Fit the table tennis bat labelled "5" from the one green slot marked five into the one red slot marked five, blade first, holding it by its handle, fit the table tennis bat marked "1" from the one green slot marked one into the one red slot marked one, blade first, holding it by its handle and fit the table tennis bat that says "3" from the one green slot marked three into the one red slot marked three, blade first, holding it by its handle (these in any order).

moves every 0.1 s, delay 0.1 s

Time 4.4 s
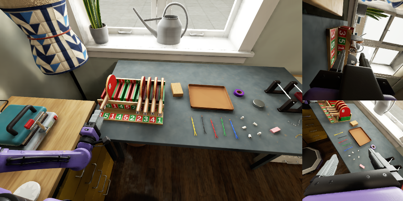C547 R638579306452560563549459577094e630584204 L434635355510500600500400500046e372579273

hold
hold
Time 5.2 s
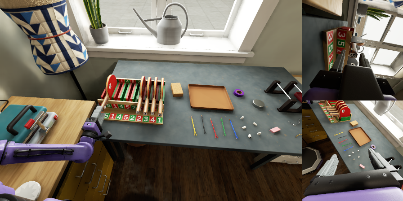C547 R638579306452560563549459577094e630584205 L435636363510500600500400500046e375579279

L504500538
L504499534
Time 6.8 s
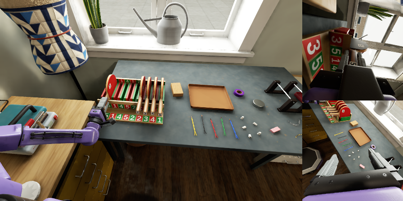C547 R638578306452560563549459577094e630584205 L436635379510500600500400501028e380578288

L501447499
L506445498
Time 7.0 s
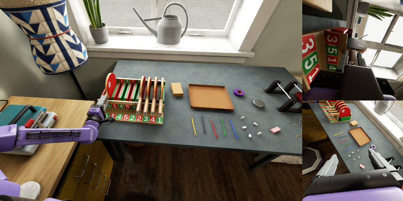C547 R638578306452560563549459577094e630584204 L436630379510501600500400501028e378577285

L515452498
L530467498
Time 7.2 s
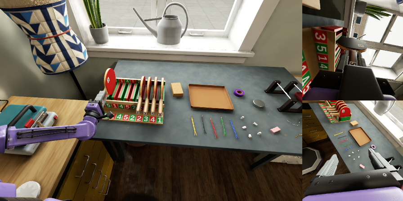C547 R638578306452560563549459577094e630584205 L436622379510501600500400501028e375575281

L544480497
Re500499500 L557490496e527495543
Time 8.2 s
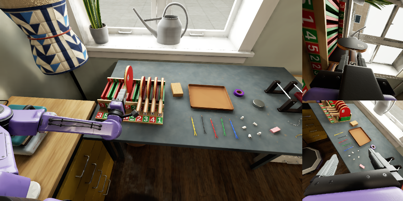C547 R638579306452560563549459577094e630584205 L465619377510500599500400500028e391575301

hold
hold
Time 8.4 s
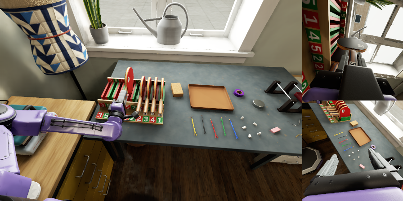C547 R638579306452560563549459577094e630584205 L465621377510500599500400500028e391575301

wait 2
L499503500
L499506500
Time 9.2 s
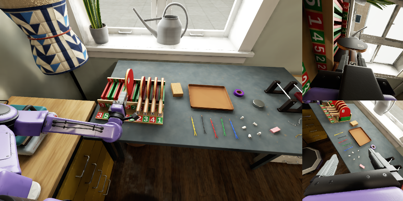C547 R638579306452560563549459577094e630584205 L464623377510500599500400500028e392576302

hold
hold
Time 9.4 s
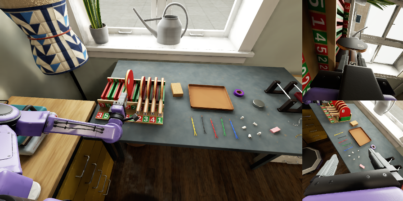C547 R638579306452560563549459577094e630584205 L464625377510500599500400500028e393577302

hold
hold
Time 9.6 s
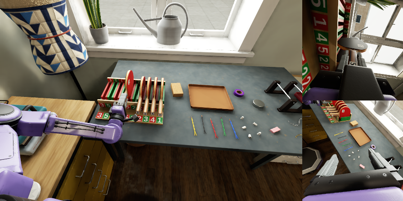C547 R638579306452560563549459577094e630584205 L464626377510500599500400500028e393577303

L499507499
L499515499
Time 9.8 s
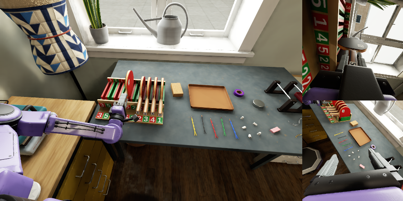C547 R638579306452560563549459577094e630584205 L464626377510500599500400500028e393577303

L500522499
L500524500
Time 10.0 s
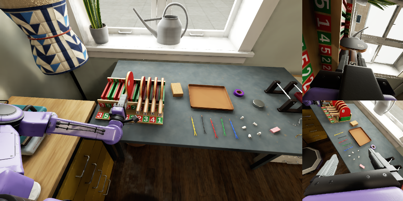C547 R638579306452560563549459577094e630584205 L464628377510500599500400500028e393578303

L500521500
L500516500
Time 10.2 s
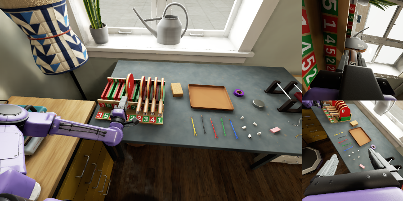C547 R638579306452560563549459577094e630584205 L464632377510500599500400500028e395579304

L500509500
hold
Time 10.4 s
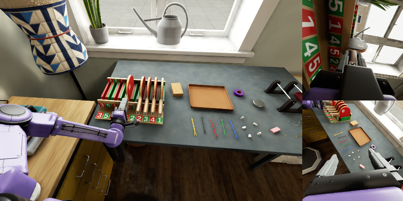C547 R638579306452560563549459577094e630584205 L464635377510500599500400500028e396581305

hold
L500501500
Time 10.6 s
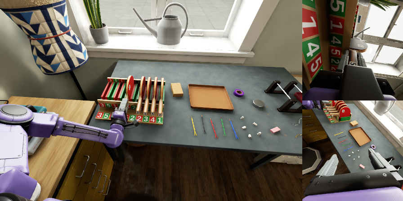C547 R638579306452560563549459577094e630584205 L464635377510500599500400500028e397581305

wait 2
L500501500500500500517
hold
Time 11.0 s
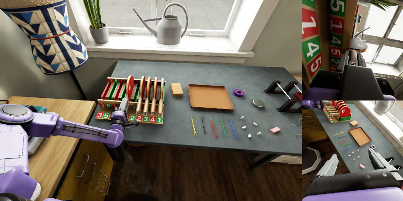C547 R638579306452560563549459577094e630584205 L464635377510500599500400500028e397581306

hold
hold
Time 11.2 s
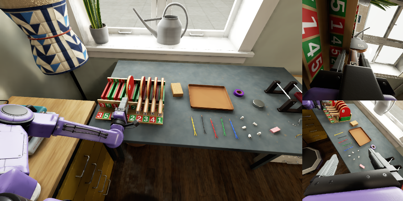C547 R638579306452560563549459577094e630584205 L464635377510500599500400500045e397581305

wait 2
L499500490
L497500478
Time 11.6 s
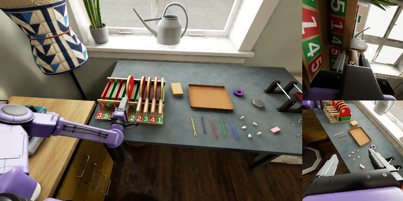C547 R638579306452560563549459577094e630584205 L464635377510500599500400500045e397581306

L496500461e487505489
L495500448
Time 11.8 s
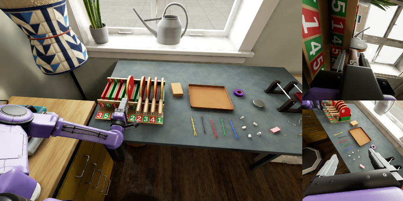C547 R638579306452560563549459577094e630584205 L464636374510500599500400500045e396581305

L495500444
L498499447
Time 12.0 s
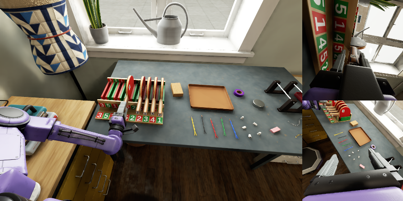C547 R638579306452560563549459577094e630584205 L463635367510500599500400500045e394582303

L508499459
L521500470
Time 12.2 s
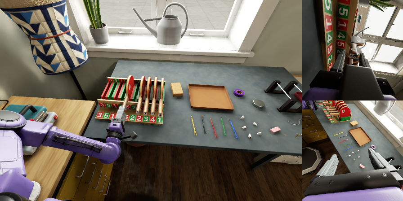C547 R638578306452560563549459577094e630584205 L463635359510500599500400500045e392583301

L538500481
L552500488
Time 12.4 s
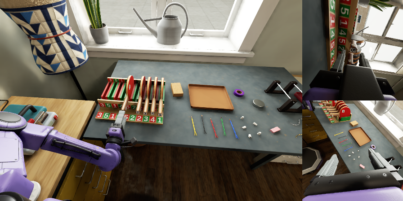C547 R638578306452560563549459577094e630584205 L465635353510500599500400500045e393584302

L563500491e553524528
L568501491e558526525
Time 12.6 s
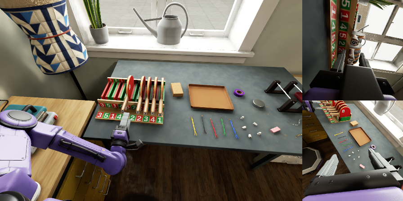C547 R638578306452560563549459577094e630584205 L472635351510500599500400500045e398587305

L570501491e561525521
L569500491e562523516
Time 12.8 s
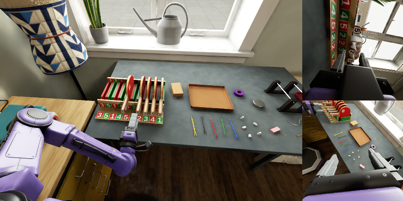C547 R638579306452560563549459577094e630584205 L482635350510499600500400499045e407591310

L564500492e558520511
L557499494
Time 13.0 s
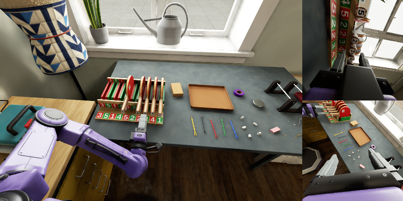C547 R638579306452560563549459577094e630584205 L493636348510499600500400499045e417595313

L543500500
L529499506
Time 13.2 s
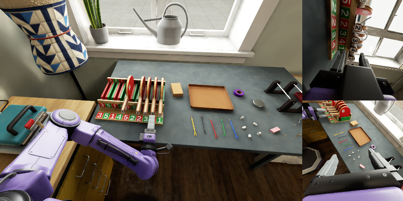C547 R638579306452560563549459577094e630584205 L503636347509500600500400500045e425598314

L515500508
L507500507
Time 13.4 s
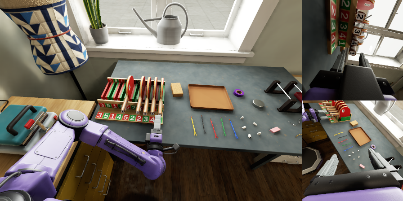C547 R638579306452560563549459577094e630584205 L508636348509500600500400500045e430599315

hold
hold
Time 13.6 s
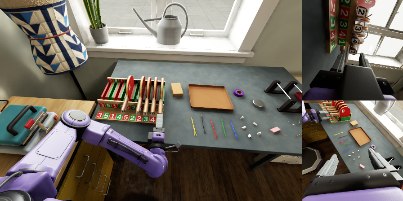C547 R638579306452560563549459577094e630584205 L510636349510500600500400500045e432599315

hold
hold
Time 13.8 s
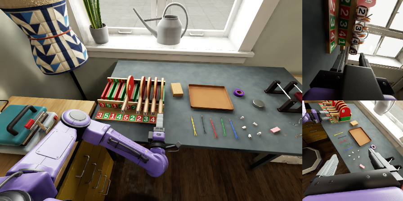C547 R638579306452560563549459577094e630584205 L510636350510500600500400500045e432599315

hold
L500500510
L501500519
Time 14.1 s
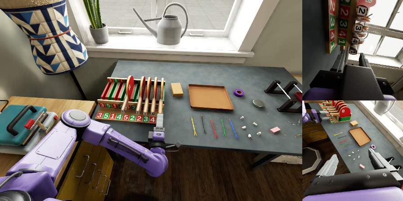C547 R638579306452560563549459577094e630584205 L510636350510500599500400500045e432599315

L502500529
L503500534
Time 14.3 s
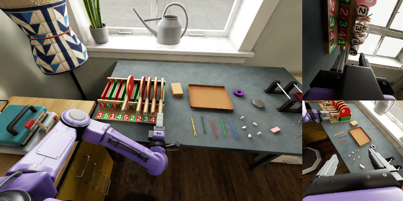C547 R638579306452560563549459577094e630584205 L510636352510500600500400500045e432598315

L504499537e499498501
L504499538e499499500
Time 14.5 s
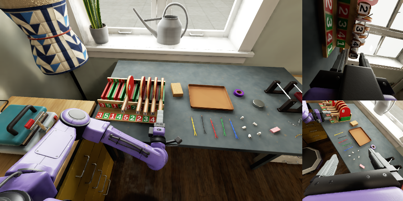C547 R638579306452560563549459577094e630584205 L511636357510500600500400500045e432598315

L503500536
L502500532
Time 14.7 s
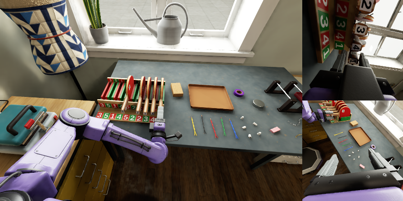C547 R638579306452560563549459577094e630584205 L512635363510499600500400499045e432597315

L502500522
hold
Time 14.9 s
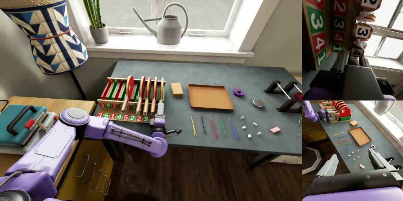C547 R638579306452560563549459577094e630584205 L512636368510500600500400500045e432597315

L501500505
hold
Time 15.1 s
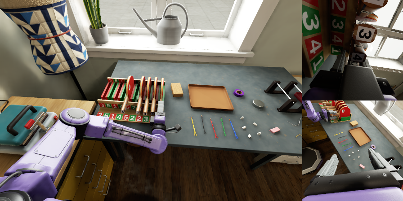C547 R638579306452560563549459577094e630584205 L512636371510500600500400500045e432597315

hold
L500500500500500500460
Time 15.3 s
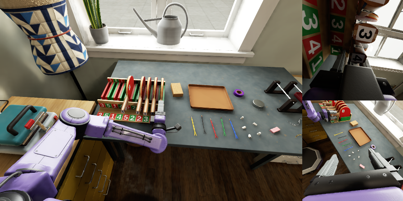C547 R638579306452560563549459577094e630584205 L512636371510500600500400500045e432597316

L500500500500500500460
L500500500500500500460
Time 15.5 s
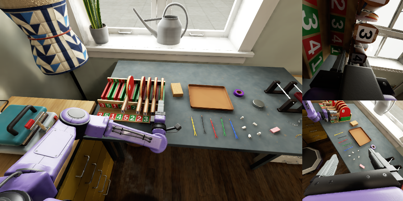C547 R638579306452560563549459577094e630584205 L512636371510500600500400500043e432597316

L499500500500500500490
L499501500500500500490
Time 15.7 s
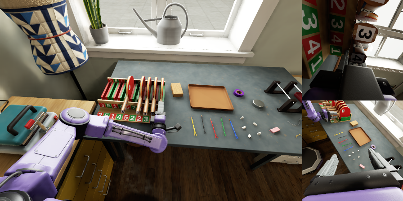C547 R638579306452560563549459577094e630584205 L512636372510500599500400500028e432597316

L499501500500500500490
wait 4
L499490500
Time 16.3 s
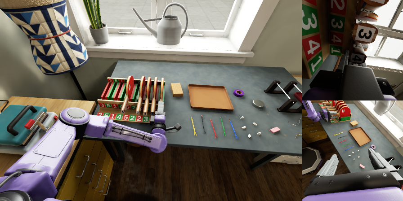C547 R638579306452560563549459577094e630584205 L512636372510500599500400500028e432597316

L499478500
L500458500
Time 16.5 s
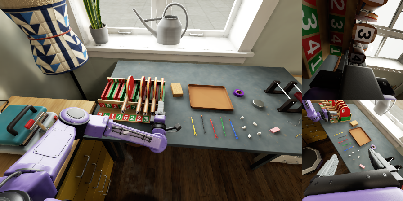C547 R638579306452560563549459577094e630584205 L512635371510500599500400500028e432597316

L500444500e489475506
L500433500e486473505
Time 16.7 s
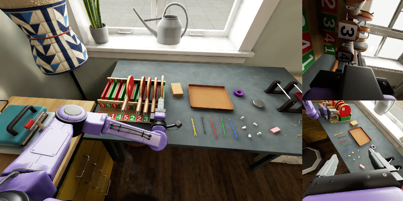C547 R638579306452560563549459577094e630584204 L512629371510501599500400501028e431594316

L500428500
L500427500
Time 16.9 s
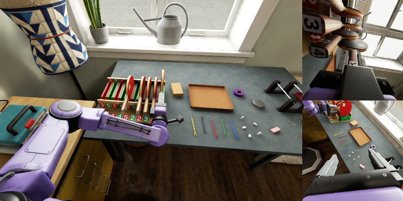C547 R638579306452560563549459577094e630584205 L512618371510501600500400501028e428590317

L498429500
L491439500
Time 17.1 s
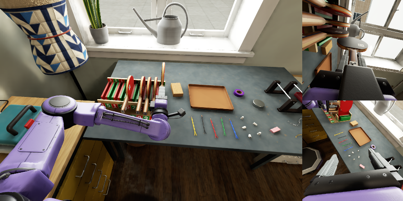C547 R638579306452560563549459577094e630584205 L512607371510501599500400501028e426585318

L481451501e477480496
L466467503e462488490
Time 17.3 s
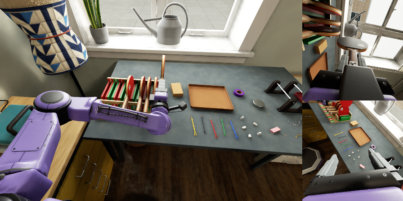C547 R638579306452560563549459577094e630584205 L511597371510501599500400501028e424580318

L451480505e450495483
L439490507
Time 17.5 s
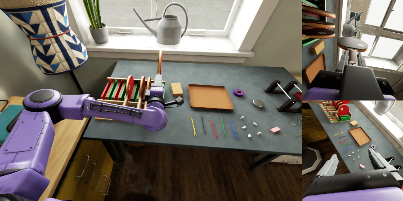C547 R638579306452560563549459577094e630584205 L506592372510501599500400501028e419577317

L432496508
L429498508
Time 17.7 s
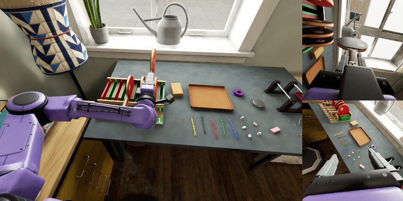C547 R638579306452560563549459577094e630584205 L496591373511501599500400501028e410577314

L428499507
L428500507
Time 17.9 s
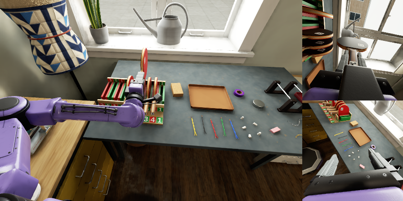C547 R638579306452560563549459577094e630584205 L486591374511500599500400500028e401576308

L428502507
L430509507
